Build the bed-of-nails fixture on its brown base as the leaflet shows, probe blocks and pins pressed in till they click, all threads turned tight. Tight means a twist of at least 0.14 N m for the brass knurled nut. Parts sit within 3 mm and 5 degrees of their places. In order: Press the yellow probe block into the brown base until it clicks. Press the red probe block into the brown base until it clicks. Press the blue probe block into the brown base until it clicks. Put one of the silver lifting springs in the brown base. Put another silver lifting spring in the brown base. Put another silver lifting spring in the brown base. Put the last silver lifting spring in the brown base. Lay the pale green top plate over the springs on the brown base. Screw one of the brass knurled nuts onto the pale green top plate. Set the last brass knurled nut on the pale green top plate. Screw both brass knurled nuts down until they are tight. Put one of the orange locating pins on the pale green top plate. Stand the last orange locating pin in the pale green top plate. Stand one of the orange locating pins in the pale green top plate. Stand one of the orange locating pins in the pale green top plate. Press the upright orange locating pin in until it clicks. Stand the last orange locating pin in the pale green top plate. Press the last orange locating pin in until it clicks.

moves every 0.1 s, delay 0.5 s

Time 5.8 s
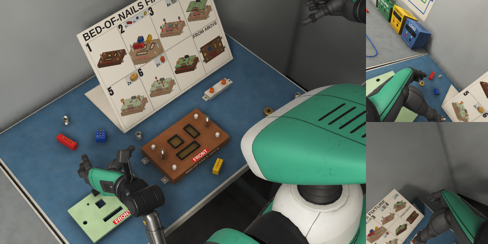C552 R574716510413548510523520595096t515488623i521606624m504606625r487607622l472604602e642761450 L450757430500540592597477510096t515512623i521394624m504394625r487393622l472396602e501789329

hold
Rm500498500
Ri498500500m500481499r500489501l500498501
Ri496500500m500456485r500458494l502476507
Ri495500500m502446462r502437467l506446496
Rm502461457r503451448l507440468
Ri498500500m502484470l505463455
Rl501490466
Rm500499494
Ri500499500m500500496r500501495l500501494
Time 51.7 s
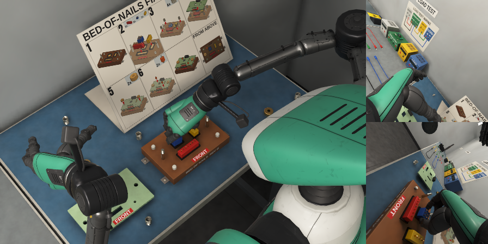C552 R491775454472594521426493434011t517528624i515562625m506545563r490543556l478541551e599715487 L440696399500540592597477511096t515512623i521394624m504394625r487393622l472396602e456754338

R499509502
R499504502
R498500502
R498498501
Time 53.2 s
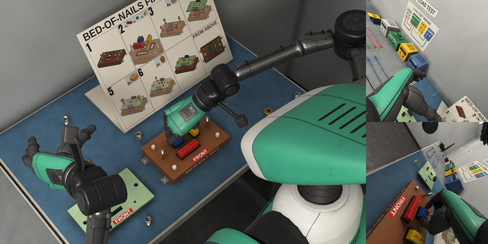C552 R491775454473594521425493434011t516528624i517563625m506545563r490543556l478541551e599716487 L439696399500540592597477511096t515512623i521394624m504394625r487393622l472396602e456754338

Rt499493500i500508500m500499504r500499504l500500502
Rt499495500i499507500m500499506l500499503
Rm500500506r500497504l501498506
Ri498501499m500500506r500499505
Rm500500505r500499505l500500503
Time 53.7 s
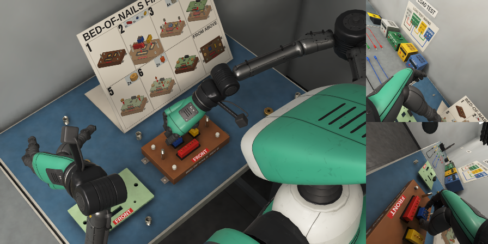C552 R491775454473594521425493434015t517525624i517566626m506545563r490543556l478541551e599716487 L439696399500540592597477511096t515512623i521394624m504394625r487393622l472396602e456754338

Ri499500500m500499504r500500504l500500502
R500499500m500500502l500500502
R500496500
R500491500m500500501e501494500
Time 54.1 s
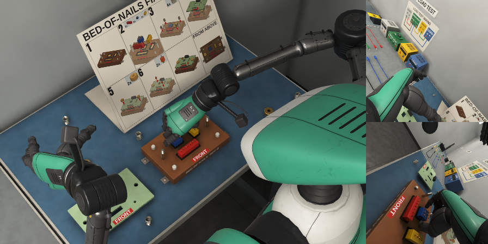C552 R491775454473594521425493434023t516520624i516573626m506544570r490540562l479539557e599716487 L439697399500540592597477511096t515512623i521394624m504394625r487393622l472396602e456754338

R500487500e502492500
R497484500
R492481501501501501500
R481486505504502502500
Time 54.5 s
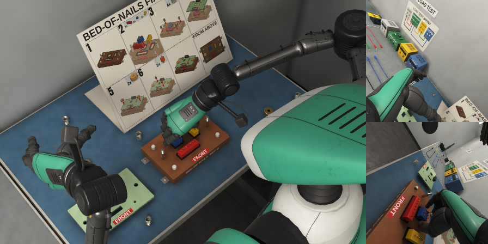C552 R491774454473594521425493434023t516520624i515573626m506544574r490540566l478539559e599715487 L439697399500540592597477511096t515512623i521394624m504394625r487393622l472396602e456754338

R467497510507502503500
R458506512509503504500
R455509512510504505500e462499496 L499500500
R462512510509503505500e467501495
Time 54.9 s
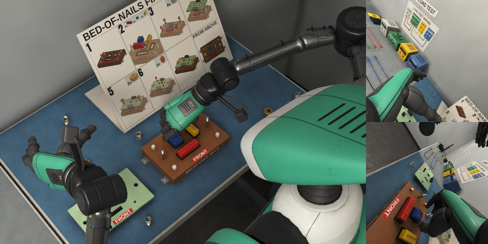C552 R489768454473594522425493434023t516520624i515573626m506543574r490540566l478539559e598712487 L439697399500540592597477511096t515512623i521394624m504394625r487393622l472396602e456754338

R476516507506502504500
R489518504
R497513502501500501500
R500506500
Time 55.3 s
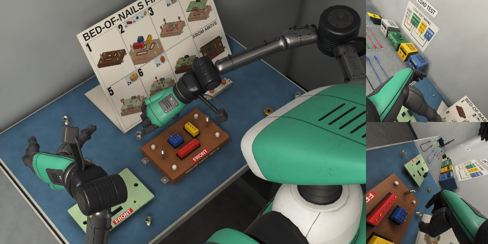C552 R473769460469589534423497437023t516520624i515573626m506543574r490540566l478539559e584712486 L439697399499540592597477511096t515512623i521394624m504394625r487393622l472396602e456754338

R500503500
R500502500
hold
hold
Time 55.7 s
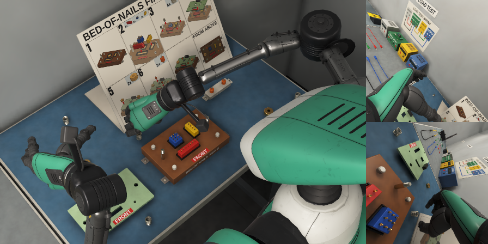C552 R466775462467586539422498438023t516520624i515573626m506543574r490540566l478539559e578714485 L439696399500540592597477511096t515512623i521394624m504394625r487393622l472396602e456754338

hold
hold
hold
R501505500
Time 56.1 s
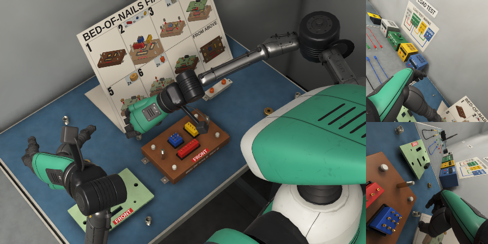C552 R466776462467586539422498438023t516520624i515573626m506543574r490540566l478539559e577715485 L439696399500540592597477511096t515512623i521394624m504394625r487393622l472396602e456754338

R501510500
R501513500
R501512500500501500500
R501509500
R500505500
R500503500
hold
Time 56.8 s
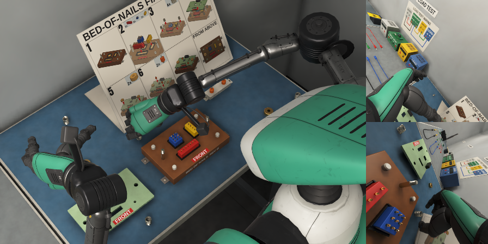C552 R466779462467586539422498438023t516520624i515573626m506543574r490540566l478539559e577717485 L439696399500540592597477510096t515512623i521394624m504394625r487393622l472396602e456754338

hold
hold
Rt499504500i500494500
hold
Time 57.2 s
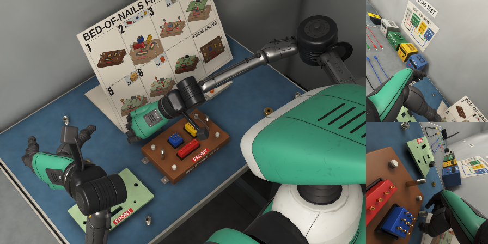C552 R466782462467586539421498438023t516520624i515573626m506543574r490540566l478539559e577718485 L439696399500540592597477511096t515512623i521394624m504394625r487393622l472396602e456754338

Ri500494500
Rt500503501i500494500
Rt500503501i500494500
Rt500504500i500494500
Rt500506500i501494500
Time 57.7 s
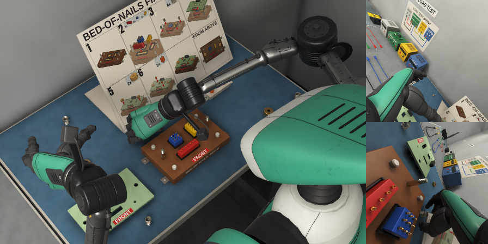C552 R466783462467586539421498438018t515523624i515569626m507543574r490540566l478539559e577718485 L439696399500540592597477511096t515512623i521394624m504394625r487393622l472396602e456754338

Rt500506500i501494500
Rt500505500i501494500
Rt500502499
Rt501506498i501494498m500500499
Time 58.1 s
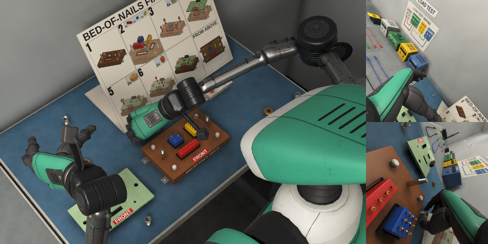C552 R466783462467586539421498438011t515527625i515562626m507543574r490540566l478539559e577718485 L439696399500540592597477511096t515512623i521394624m504394625r487393622l472396602e456754338

Rt501510497i501490496m500500497r500500497l501500498
Rt501513496i502488495
Rm500500497r500500497l501500497
Ri502489496m500500497r500500497
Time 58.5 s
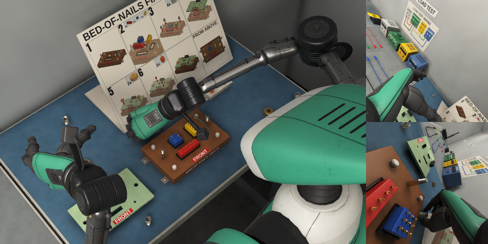C552 R466782462467586539421498438005t515530625i516558627m506543574r490540566l478539559e577718485 L439696399500540592597477511096t515512623i521394624m504394625r487393622l472396602e456754338

Rm500500497l500500498
Rm500500497r500500497l500500498
hold
Rm500500497r500501497l500501498
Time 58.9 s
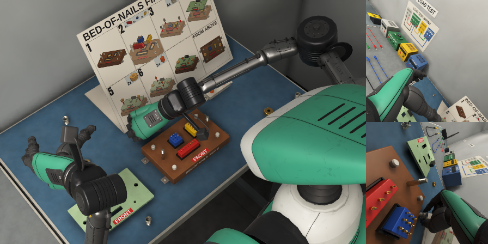C552 R466783462467586539421498438004t515532624i516557626m507543571r490540563l479539557e577718485 L439697399500540592597477511096t515512623i521394624m504394625r487393622l472396602e456754338

R500492500
R501479500500499500500m500500497r500501498l500501498
R509468499500497500500
R521462498500492500500e526478504
R535466499500487500500t502511497m500501498r499501499l500501499
R546477499499483500500
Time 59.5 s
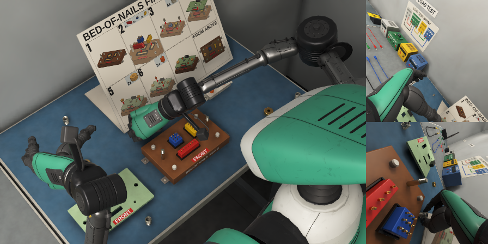C552 R466782462467586539421498438004t515532624i516557626m507544566r490541558l479540553e577718485 L439697399500540592597477511096t515512623i521394624m504394625r487393622l472396602e456754338

R552487498499481500500
R553490499500480500500t502512497r500501499
R553492499500480499500
R553493498500480499500
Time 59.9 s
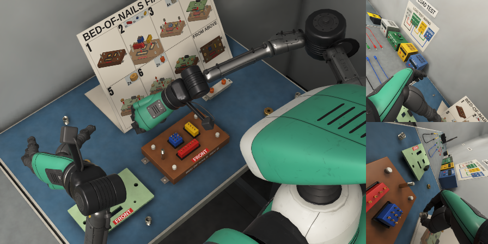C552 R472769461464586537426498432004t515532624i516557626m507544564r490541557l478541552e587711486 L439697399500540592597477510096t515512623i521394624m504394625r487393622l472396602e456754338

R552496498499480499500
R552501498499480499500
R542511499500483499500
R526524499500490499500
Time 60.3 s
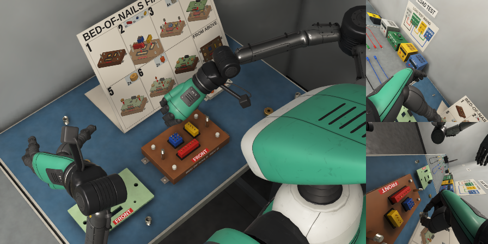C552 R493763460455586525447498415004t515531624i516557626m507545563r490542556l478542551e610714485 L439696399500540592597477510096t515512623i521394624m504394625r487393622l472396602e456754338

R511526499499495499500
R503518500
R501510500
hold
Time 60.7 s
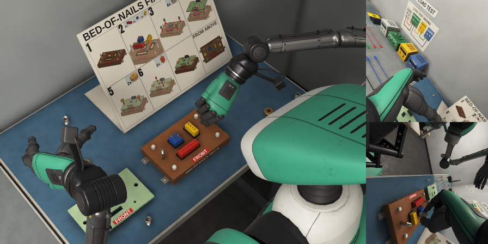C552 R515762459450586512473497404004t515532624i516557626m507545563r490543556l478542551e627717480 L439696399500540592597477510096t515512623i521394624m504394625r487393622l472396602e456754338

R500502500
R500500500
R500500500
hold
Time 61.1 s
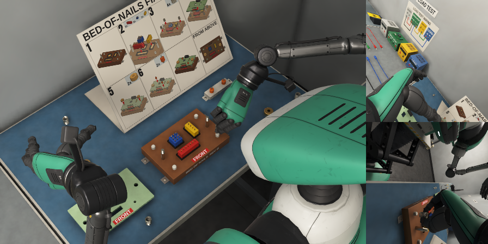C552 R519770459450586507480496402004t515532624i516557626m507545563r490543556l478542551e628719479 L439697399500540592597477511096t515512623i521394624m504394625r487393622l472396602e456754338

hold
hold
R499500499
R499500498499500500500
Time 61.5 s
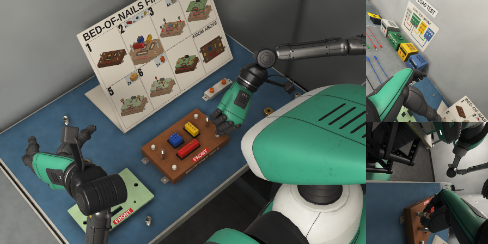C552 R519771459450586507480497402004t515532624i516557626m507545563r490543556l478542551e628719479 L439696399500540592597477511096t515512623i521394624m504394625r487393622l472396602e456754338

R499501498
R500502499
R500504500
R500505500
R500505500
R500505500
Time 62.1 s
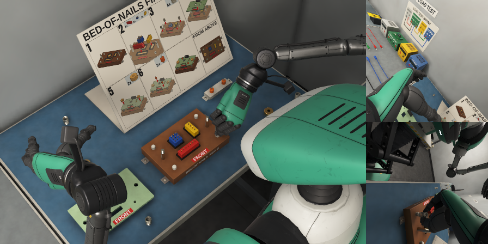C552 R519772458450586507480496402004t515532624i516557626m507545563r490543556l478542551e628719479 L439696399500540592597477511096t515512623i521394624m504394625r487393622l472396602e456754338

R500504500
R500504500
hold
R501501500
